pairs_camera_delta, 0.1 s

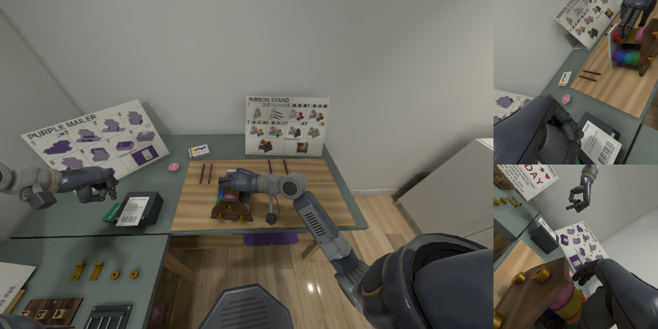R -52 93 609, -39 31 87, -89 -38 -26, 70, tips 15 3 124, 24 89 125, 7 88 125, -10 41 60, -22 41 54. L -406 97 495, -1 69 73, -44 65 -62, 0, tips 21 -44 80, 18 -48 125, 6 -44 75, -10 -40 66, -23 -38 59. Base. Camera 640, 0 -68 -73

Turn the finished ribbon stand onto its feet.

R: position x=+4 y=-16 z=-22 rotation rx=+0.1 ry=+0.0 rz=+0.0 grip=+1 thumb thumb_x=+0 thumb_y=+1 thumb_z=+0 index index_x=+0 index_y=+1 index_z=+0 middle middle_x=+0 middle_y=+1 middle_z=+0 ring ring_x=+0 ring_y=+0 ring_z=+2 little little_x=+1 little_y=-1 little_z=+3 | L: position x=+0 y=+0 z=+0 thumb thumb_x=+0 thumb_y=+0 thumb_z=+0 index index_x=-1 index_y=-1 index_z=+0 middle middle_x=+0 middle_y=+0 middle_z=+0 ring ring_x=+0 ring_y=+0 ring_z=+0 little little_x=+0 little_y=+0 little_z=+0 | base forward=+0 left=+0 turn_left=+0.0
